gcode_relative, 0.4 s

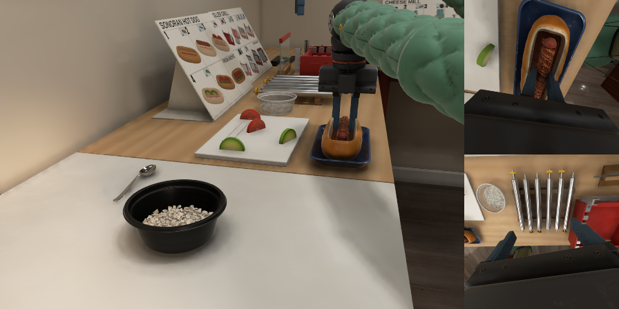R 589 -654 268, 0 0 -100, -17 -99 0, 110. L 608 -143 59, 0 0 -100, -93 37 0, 21. Camera 899 631 323, -6 -92 -38, -100 8 -3

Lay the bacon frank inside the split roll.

T2 G91 G1 X-0.4 Y-0.5 Z-12.9 A0.1 B0.1 C0.0 S22.3
